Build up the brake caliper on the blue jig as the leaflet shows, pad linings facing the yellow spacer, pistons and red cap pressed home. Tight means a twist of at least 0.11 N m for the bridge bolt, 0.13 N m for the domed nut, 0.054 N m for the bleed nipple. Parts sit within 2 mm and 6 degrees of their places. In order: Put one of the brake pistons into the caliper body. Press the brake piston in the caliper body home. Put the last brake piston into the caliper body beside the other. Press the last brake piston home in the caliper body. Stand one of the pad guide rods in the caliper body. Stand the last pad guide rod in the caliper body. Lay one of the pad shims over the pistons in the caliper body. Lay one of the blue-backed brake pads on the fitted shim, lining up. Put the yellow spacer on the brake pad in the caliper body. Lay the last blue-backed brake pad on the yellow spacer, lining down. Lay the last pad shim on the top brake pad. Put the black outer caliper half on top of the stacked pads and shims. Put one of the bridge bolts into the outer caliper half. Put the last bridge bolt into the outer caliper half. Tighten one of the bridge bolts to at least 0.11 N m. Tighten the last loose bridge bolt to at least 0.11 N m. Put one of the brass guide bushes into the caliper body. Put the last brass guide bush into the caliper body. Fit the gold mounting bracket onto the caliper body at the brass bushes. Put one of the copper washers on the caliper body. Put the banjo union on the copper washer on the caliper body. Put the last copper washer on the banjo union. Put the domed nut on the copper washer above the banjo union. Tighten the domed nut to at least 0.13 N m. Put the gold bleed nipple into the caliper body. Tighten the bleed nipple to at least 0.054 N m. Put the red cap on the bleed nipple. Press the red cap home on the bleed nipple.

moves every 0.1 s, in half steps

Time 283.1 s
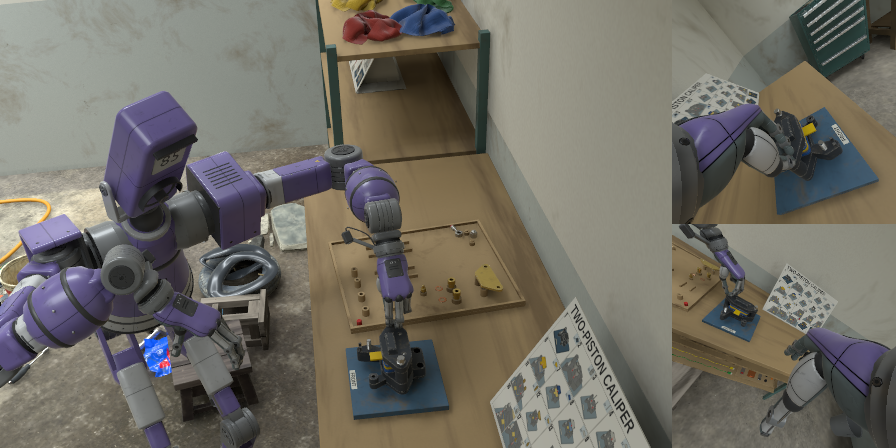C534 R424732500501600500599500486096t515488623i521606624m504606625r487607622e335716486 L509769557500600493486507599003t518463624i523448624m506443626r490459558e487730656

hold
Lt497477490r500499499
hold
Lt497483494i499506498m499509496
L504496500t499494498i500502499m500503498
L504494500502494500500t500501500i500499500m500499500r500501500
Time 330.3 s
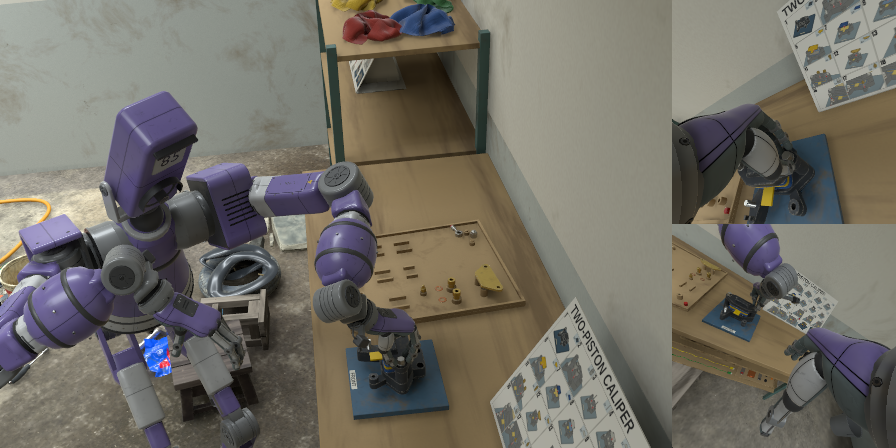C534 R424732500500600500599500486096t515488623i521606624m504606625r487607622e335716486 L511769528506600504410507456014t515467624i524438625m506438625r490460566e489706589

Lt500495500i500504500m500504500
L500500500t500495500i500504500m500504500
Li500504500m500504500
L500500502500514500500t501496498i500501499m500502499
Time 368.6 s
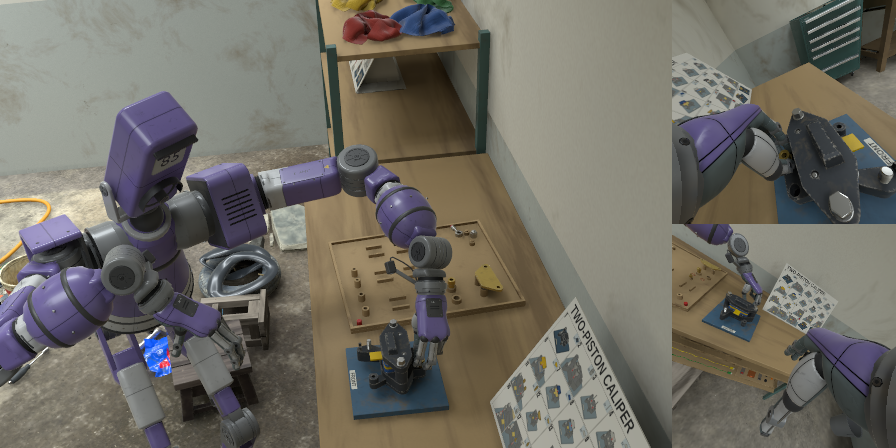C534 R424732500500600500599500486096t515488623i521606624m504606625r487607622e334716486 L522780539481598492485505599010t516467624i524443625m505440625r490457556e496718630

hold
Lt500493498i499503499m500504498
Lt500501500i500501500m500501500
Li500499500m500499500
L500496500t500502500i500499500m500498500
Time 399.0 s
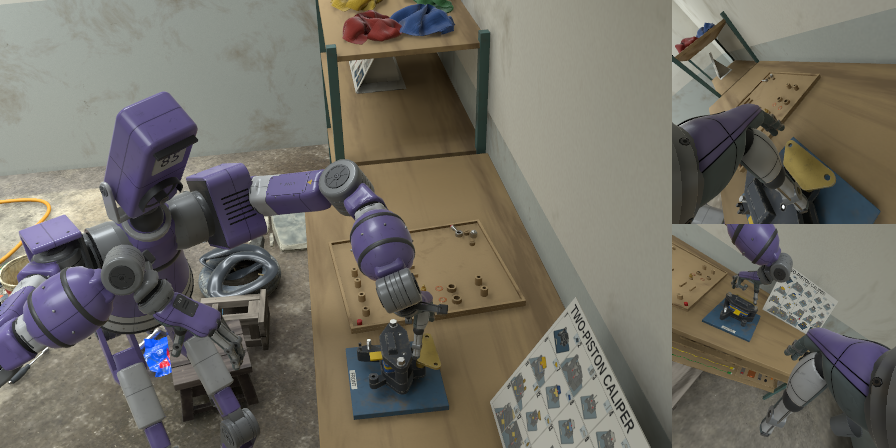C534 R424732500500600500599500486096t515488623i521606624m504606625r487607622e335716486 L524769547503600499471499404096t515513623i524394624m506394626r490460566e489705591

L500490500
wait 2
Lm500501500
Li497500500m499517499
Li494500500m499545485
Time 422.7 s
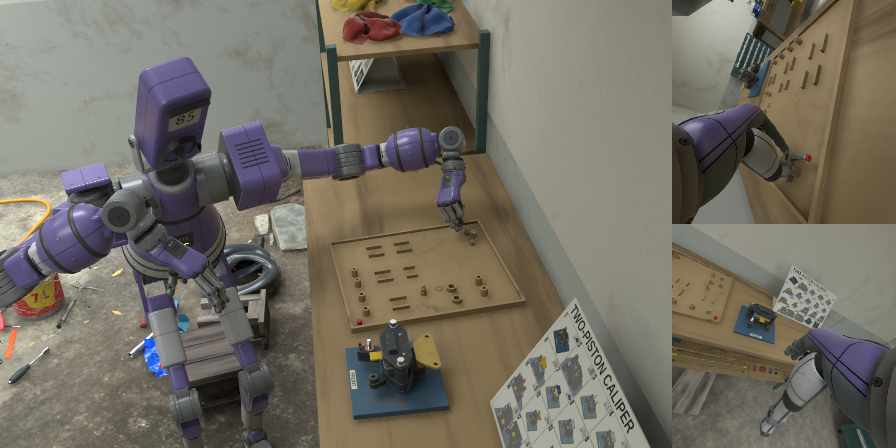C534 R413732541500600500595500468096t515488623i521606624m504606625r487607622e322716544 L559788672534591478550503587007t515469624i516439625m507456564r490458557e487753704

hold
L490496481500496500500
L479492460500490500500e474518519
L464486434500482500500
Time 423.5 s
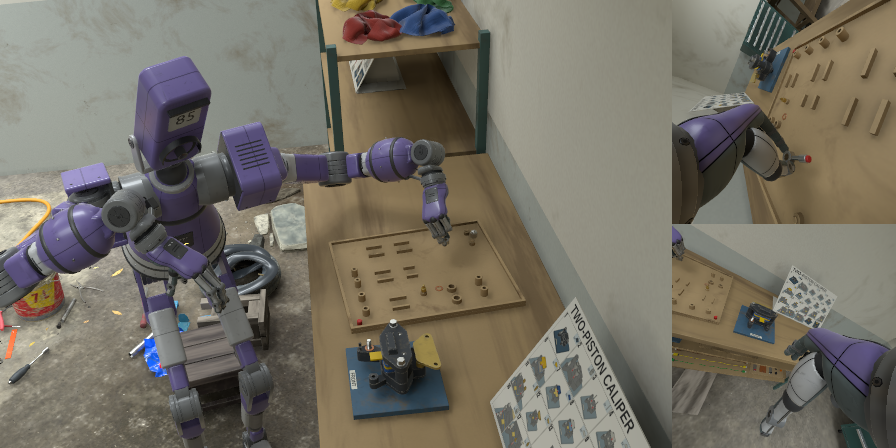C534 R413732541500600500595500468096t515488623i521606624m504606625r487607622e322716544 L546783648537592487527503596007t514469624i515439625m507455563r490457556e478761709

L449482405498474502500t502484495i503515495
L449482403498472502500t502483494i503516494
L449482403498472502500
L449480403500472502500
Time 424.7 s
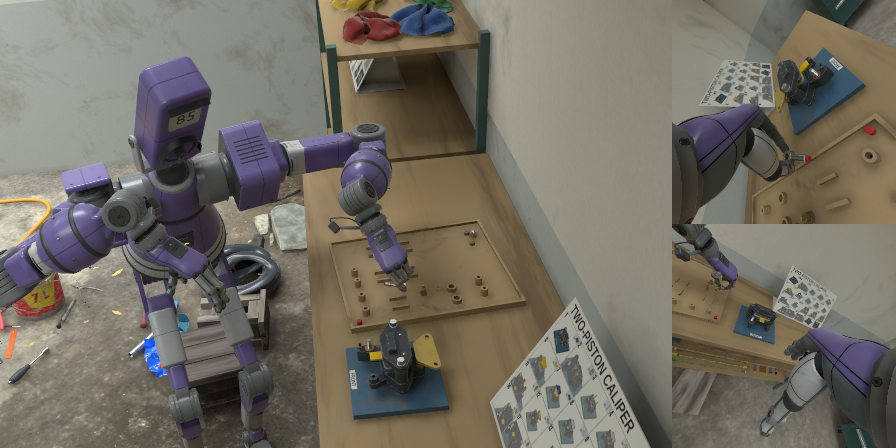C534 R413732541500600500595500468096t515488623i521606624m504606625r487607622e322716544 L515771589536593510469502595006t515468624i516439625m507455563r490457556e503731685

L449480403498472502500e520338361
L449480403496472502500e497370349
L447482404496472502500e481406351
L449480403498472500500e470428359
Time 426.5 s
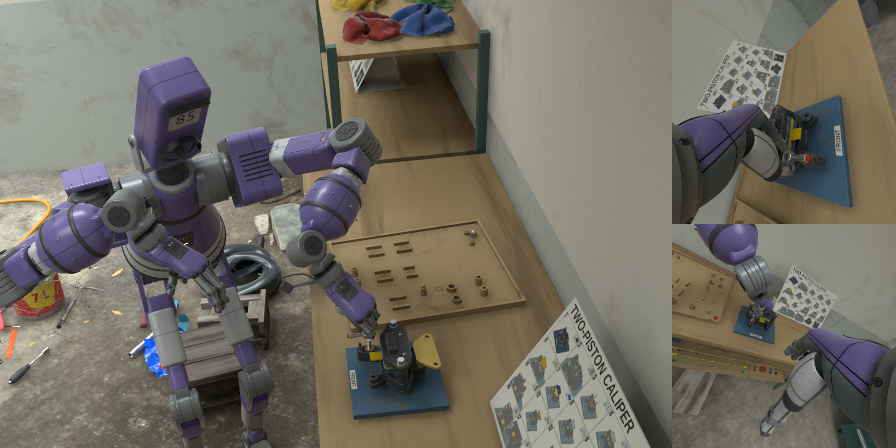C534 R413732541501600500595500468096t515488623i521606624m504606625r487607622e322716544 L495772553528594520436503577007t515469624i515439625m507455563r490457556e496700627

L502506498
L502504498500500502500
L500504498
L500502498
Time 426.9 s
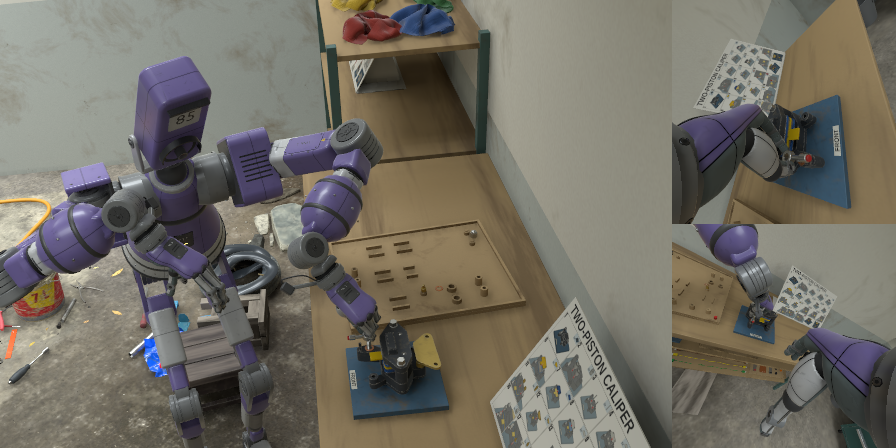C534 R413732541500600500595500468096t515488623i521606624m504606625r487607622e322716544 L495773552527594520436502577007t515469624i515439625m507455563r490457556e496700627

L500504498
L500506500
L500508500
L500508500
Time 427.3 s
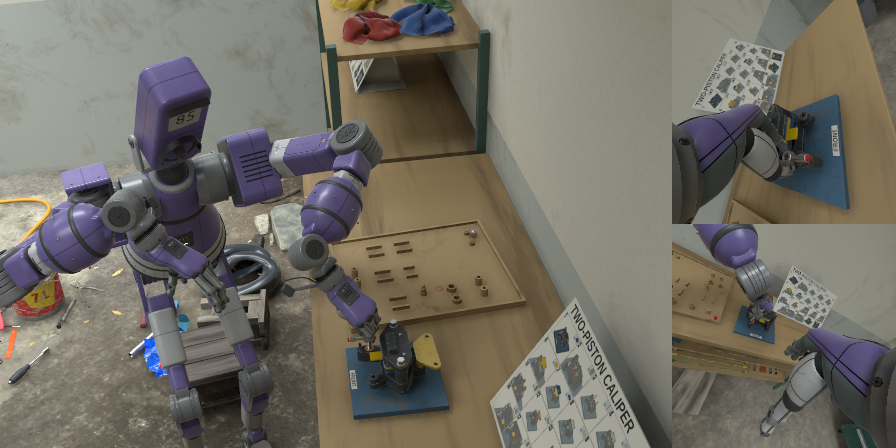C534 R413732541500600500595500468096t515488623i521606624m504606625r487607622e322716544 L495774552527594520436502577007t515469624i515439625m507455563r490457556e496701626

hold
hold
hold
L500508500
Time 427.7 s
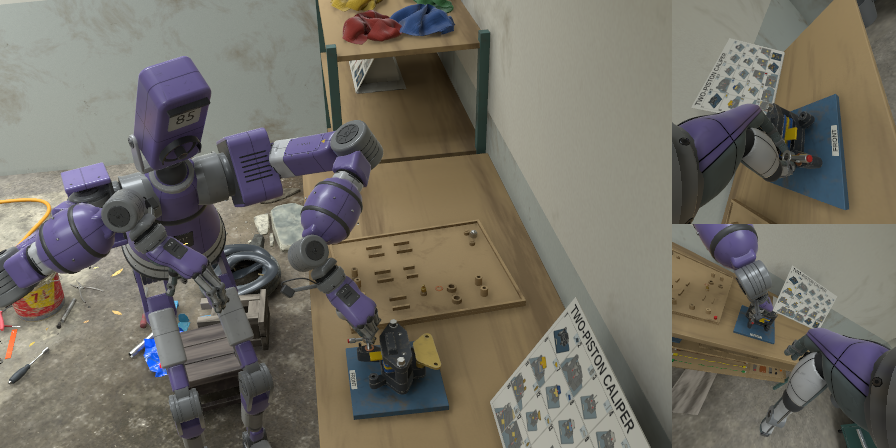C534 R413732541501600500595500468096t515488623i521606624m504606625r487607622e322716544 L495774552527594520436502577007t515469624i515439625m507455563r490457556e496701626

L500516500t500493499i502508498
L502522502t500492498i502509497
L500522502t500491498i502511497
L498514502t502489497i502513495
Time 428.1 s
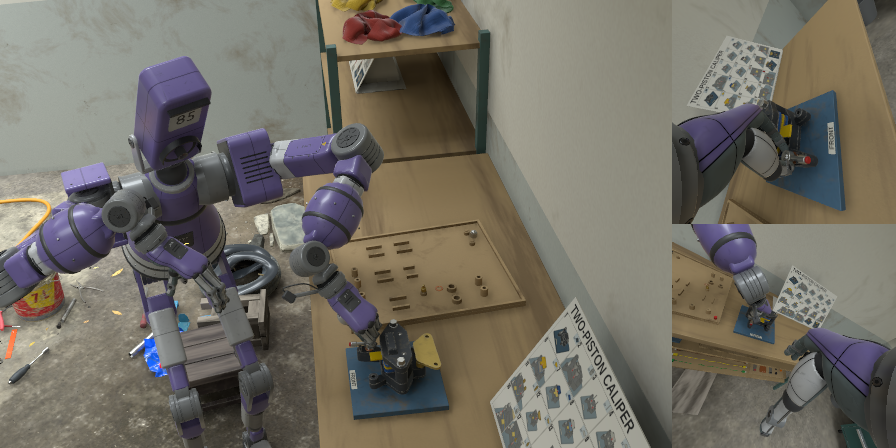C534 R413732541500600500595500468096t515488623i521606624m504606625r487607622e322716544 L495778552527594520436502577007t513468624i516438625m507455563r490457556e496702625

Lt502491498i501512496
Lt502490497i502514495m500500499
Lt502488497i502515495
Lt502491497i502512496
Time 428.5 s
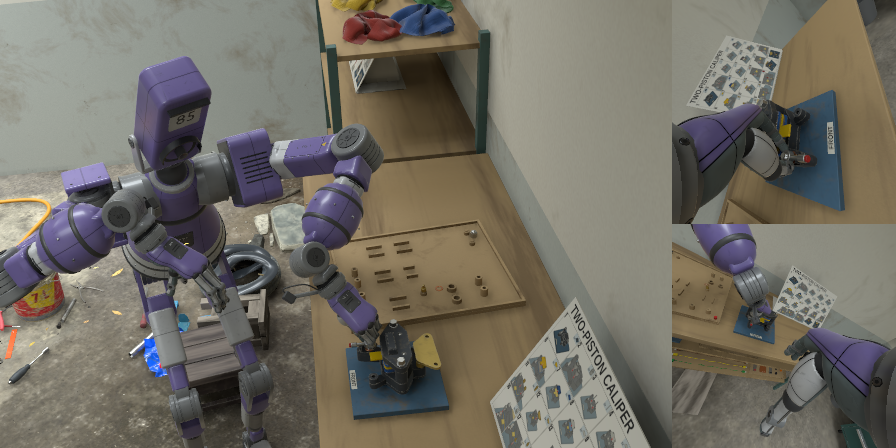C534 R413732541500600500595500468096t515488623i521606624m504606625r487607622e322716544 L495778552527594520436502577006t514468624i516438625m507455562r490457556e496703625

L498500500500500502500t500497499i500504499m500500501
Lt500501500i500499500m500500501
Lt500502500i500499500
L498498498500498500500t500502500i500499500
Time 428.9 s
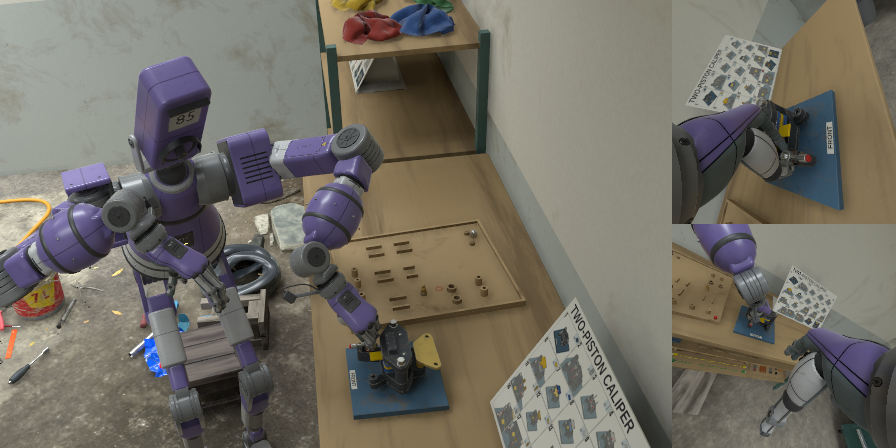C534 R413732541500600500595500468096t515488623i521606624m504606625r487607622e322716544 L495778552526594520436501577009t513469624i515436625m507455563r490457556e496703625

L500492498t500503500i500499500
L500482500500500500500
L500458502
L500436500t501501500i500499500m500501505r500502504
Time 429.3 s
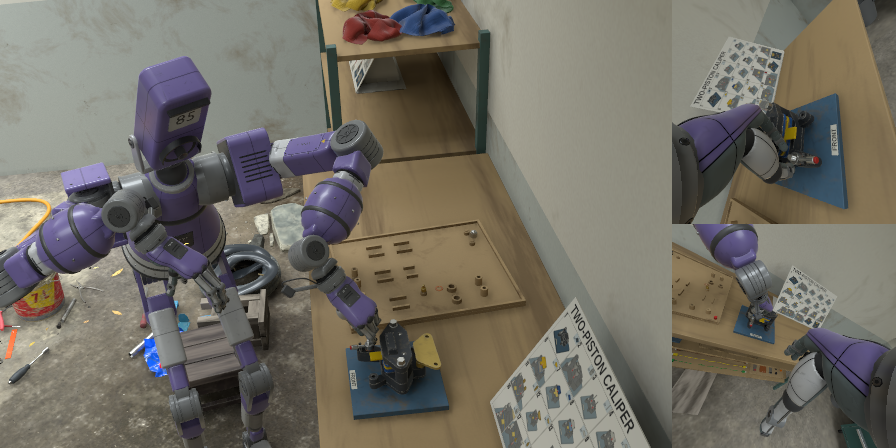C534 R413732541500600500595500468096t515488623i521606624m504606625r487607622e322716544 L495772552526594520436502577012t513472624i515435625m507455563r490457556e496701626

L500434500m500500504r500503506
L500448500m499500505r500502508
L500470500t501501500m499500502
Lm500502505r500500504
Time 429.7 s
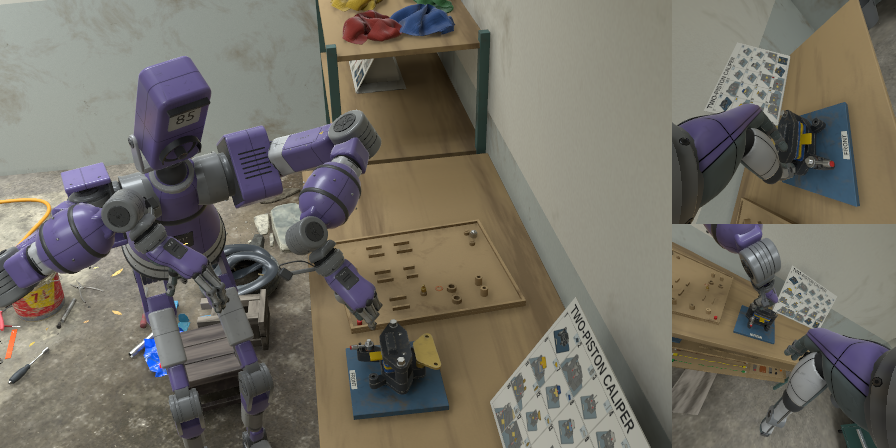C534 R413732541501600500595500468096t515488623i521606624m504606625r487607622e322716544 L495763552526594520436501577013t514472624i516434625m506455569r490460564e495696629

hold
Lm500501504
L500500500i499499500
Lt500504501i499494501
Lt500516503i499481502
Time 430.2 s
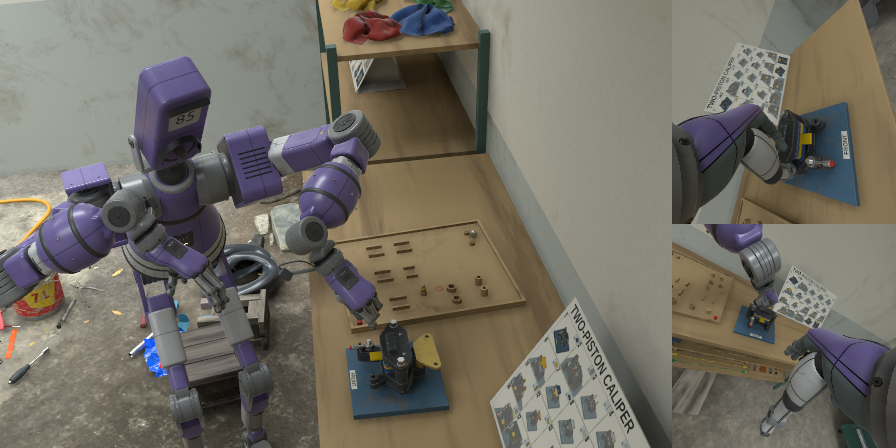C534 R413732541501600500595500468096t515488623i521606624m504606625r487607622e322716544 L495763552526594520436501577014t515473624i515432626m506457573r490460566e495696629

Lt500529501i500469500m500499501
Lt500534498i500468497
Lt501525496i501478496m500500501
hold
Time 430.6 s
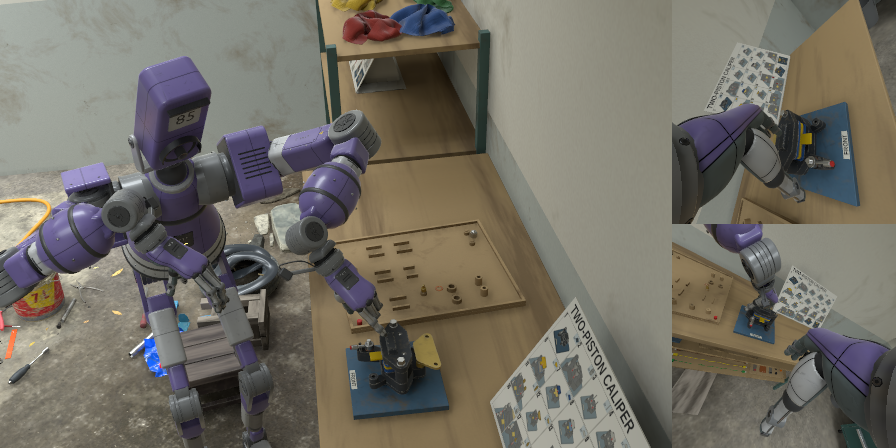C534 R413732541501600500595500468096t515488623i521606624m504606625r487607622e322716544 L495763552526594520436501577065t515507624i515398625m506456574r490460566e495696629

hold
Lt500502500
hold
hold
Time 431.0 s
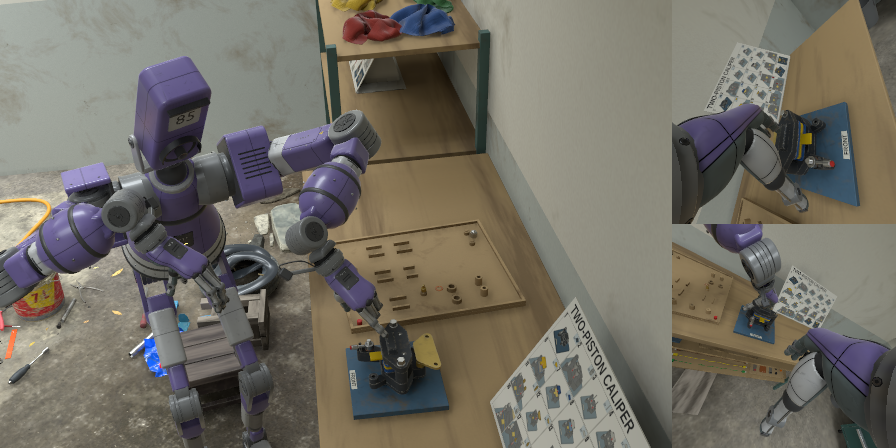C534 R413732541501600500595500468096t515488623i521606624m504606625r487607622e322716544 L495763552526594520436501577072t515512623i515394624m506457574r490460566e495696629

L504482504500502500500t500493502i500506502
L509466509500504500500t500488502i500513502
L519472526500510500500t500485500i500517498
L531494545502516500500t500488498
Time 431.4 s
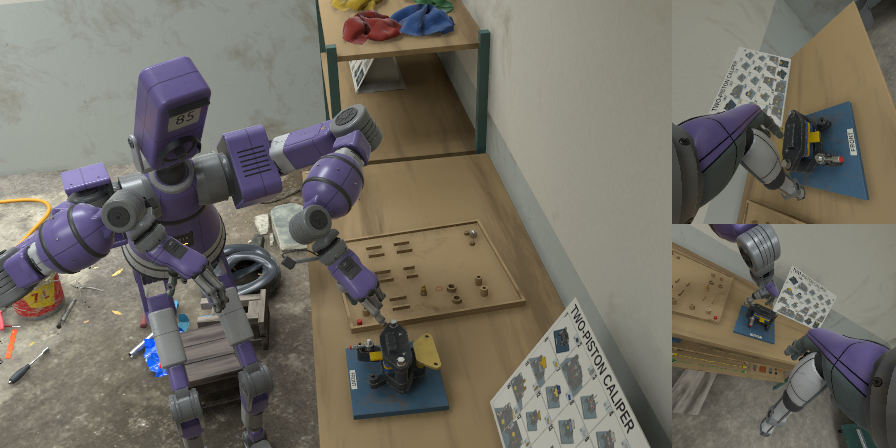C534 R413732541501600500595500468096t515488623i521606624m504606625r487607622e322716544 L497759556527594519440501580050t515499625i515410624m506457574r490460566e496695633

L548516563502522500500t500491493i500510489
L557530572500526500500t500491487i501510484e543554608
L560538580500528500500t501490485i501511487
L560538582500528500500t501490488i501510492
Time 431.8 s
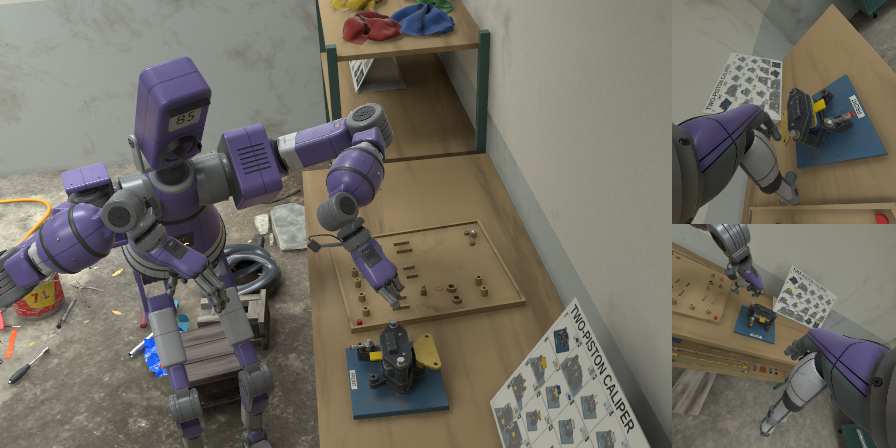C534 R413732541501600500595500468096t515488623i521606624m504606625r487607622e322716544 L509765571531594514456501590032t516486611i516423609m506457574r490460566e504704654

L560540584502530500500t501488493i501508498
L560540582502530500500t500497498i500501499
L562540581502530500500t500498499i500501500
L562540581500528500500t500498500i500502500
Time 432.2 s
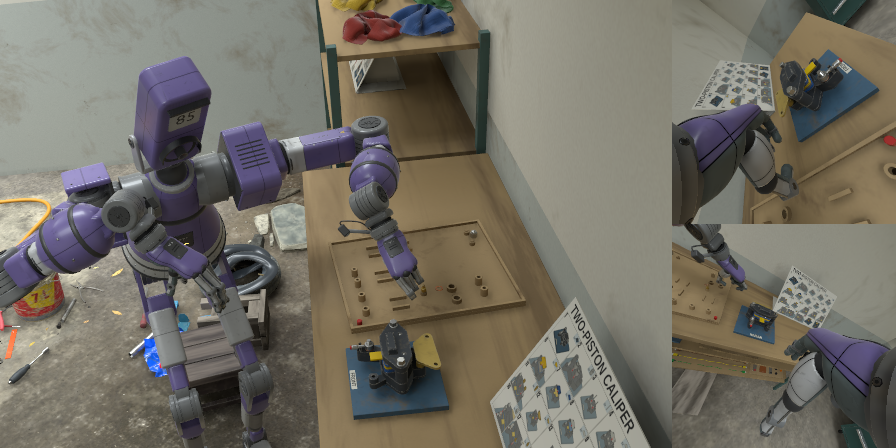C534 R413732541501600500595499468096t515488623i521606624m504606625r487607622e322716544 L521773587533594507476501597023t517480607i517428607m506457574r490460566e504724680

L562540581500528500500
L562540583502530500500t500497500e458586573
L562538581502530498500t500498499i500502499e458566557
L562538581502530498500t501494498i501505498m500500497r500500498
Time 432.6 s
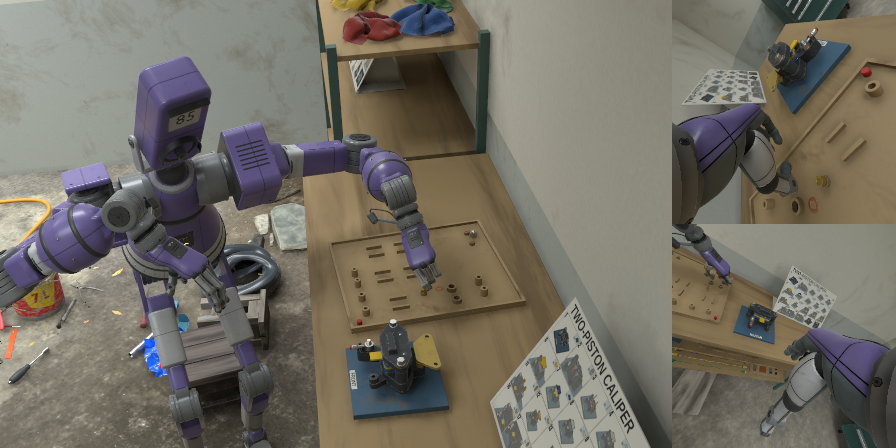C534 R413732541501600500595499468096t515488623i521606624m504606625r487607622e322716544 L534781604534594501496501600018t517476606i517431607m506457574r490460566e496743696

L557536574502528498500t500500499i500501500m500499500r500500501
L548534565502524498500t500497500i500503500m500500499r500500499
L534532546502516498500t500502501i499497501m500500502r500500501
L519530526502508500500
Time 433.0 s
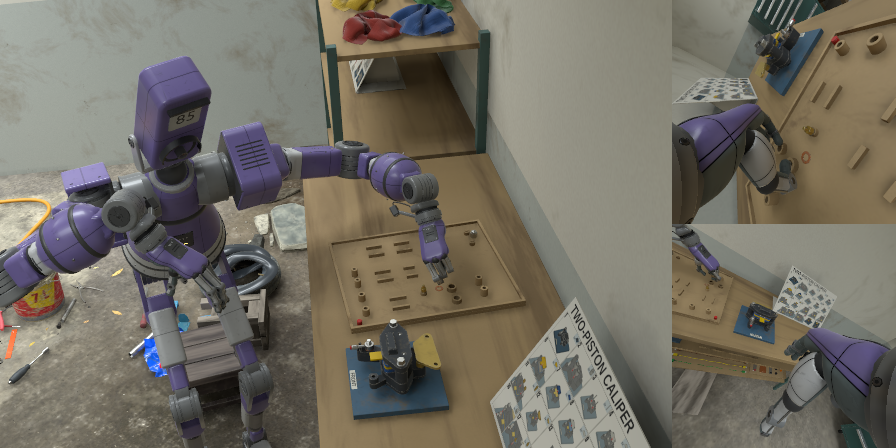C534 R413732541501600500595500468096t515488623i521606624m504606625r487607622e322716544 L543788616534594496511500599015t517474606i517432607m506457574r490460565e490750701

L509524511502504500500r500500501
L504514504
L500506500
hold
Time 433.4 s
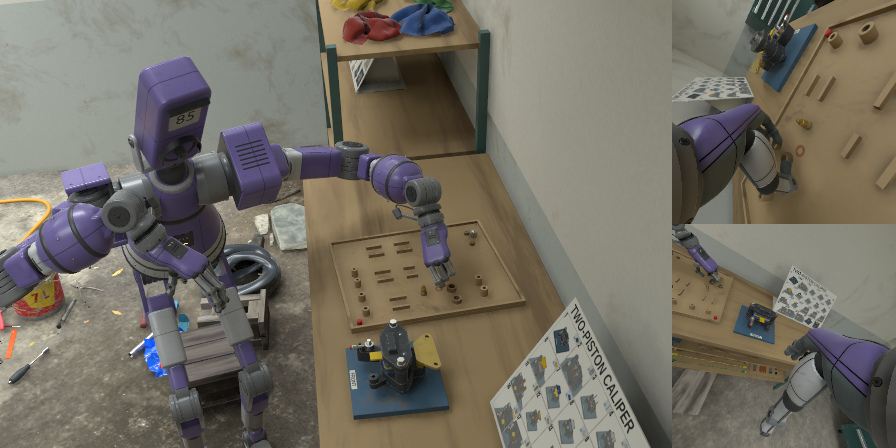C534 R413732541500600500595500468096t515488623i521606624m504606625r487607622e322716544 L544791616534594496512500599017t517476606i517431607m506457574r490460566e490751701

hold
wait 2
L496508496
L489518495
L492524497
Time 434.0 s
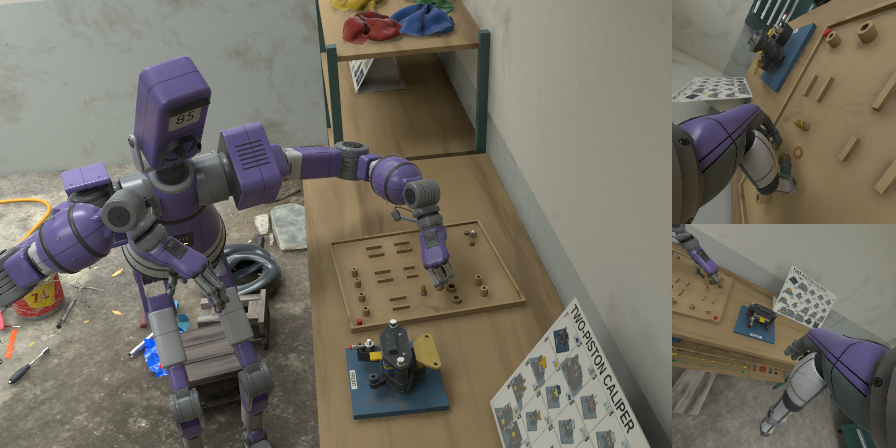C534 R413732541500600500595500468096t515488623i521606624m504606625r487607622e322716544 L543792616535594496512499599017t517476606i517431607m506457574r490460566e490751701

L496526500
L500524500498500500500
L500522500
hold
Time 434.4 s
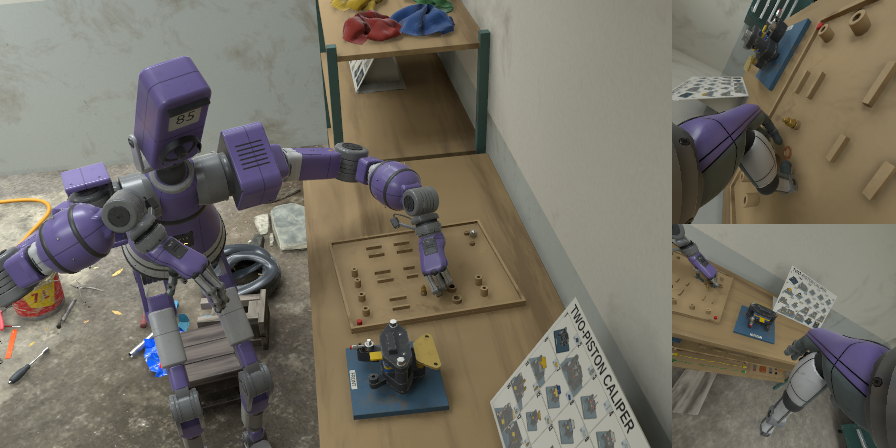C534 R413732541500600500595500468096t515488623i521606624m504606625r487607622e322716544 L542797616534594496512500599017t517476606i517431607m506457574r490460566e489752702

L500504500
Li500500501
hold
Lt500498500i500502501
Lt500495500i500504501
hold
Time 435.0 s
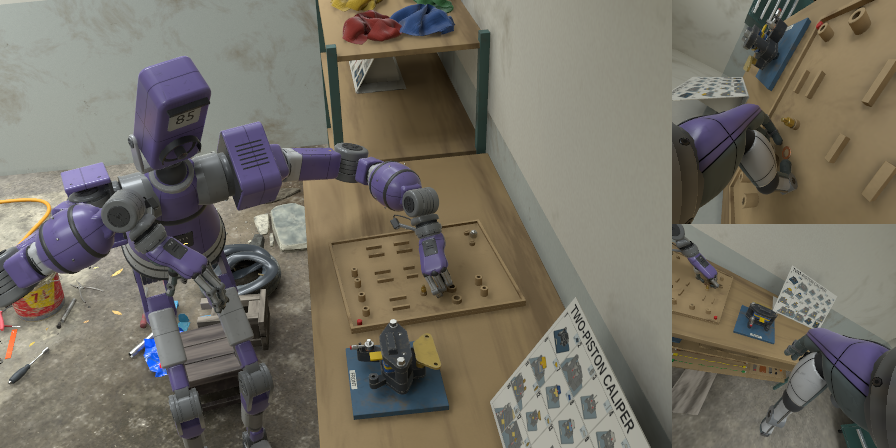C534 R413732541501600500595500468096t515488623i521606624m504606625r487607622e322716544 L542797615534594495512501599014t517473606i517432608m506457574r490460566e489752702

Li501505500
Li501505500
Lt501499500i501505500
Lt500498500i500505500
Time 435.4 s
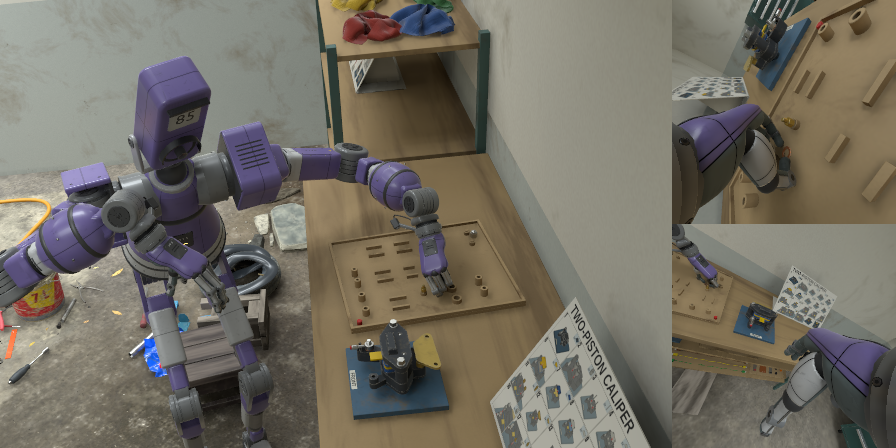C534 R413732541501600500595500468096t515488623i521606624m504606625r487607622e322716544 L542797615534594495512501599009t517470606i518436608m506457574r490460566e489752702

Lt500497500i500505500
Lt500497500i500505500
Lt500497500i500505500
Lt500501500i500501500
Lt501499498i501503498m500500498r500500499
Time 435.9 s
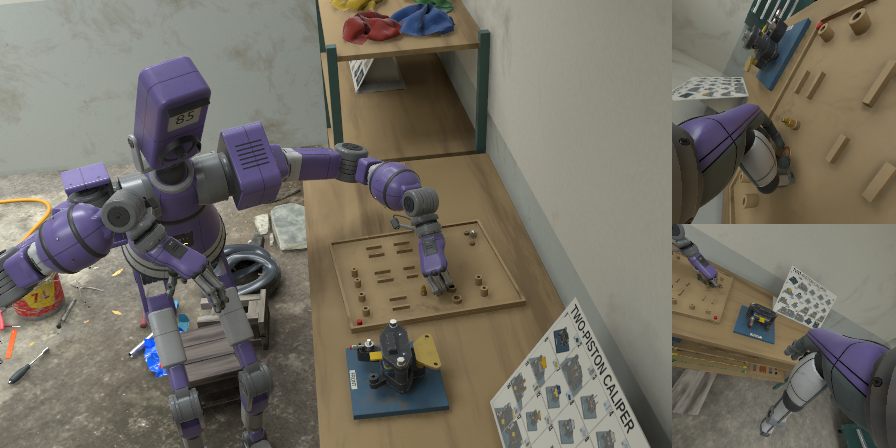C534 R413732541501600500595500468096t515488623i521606624m504606625r487607622e322716544 L542797615534594495512501599006t517468607i518439608m506457574r490460566e489752702

L500504502t501498498m500500497r500500497
L500496502t501496499i501504499m500500497
L500488502t500497499m500500497r500500497
L500478500i500504499m500500497r500500497
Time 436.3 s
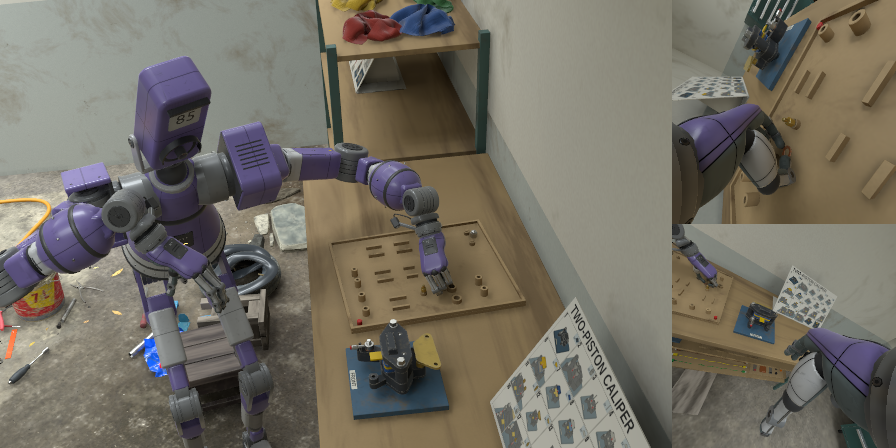C534 R413732541500600500595500468096t515488623i521606624m504606625r487607622e322716544 L542796616534594496512500599006t518468607i518439608m506457571r490460563e489752702

L500472498t499499499i500502499m500500497
L500476498m500500497r500499498
L500486500
hold
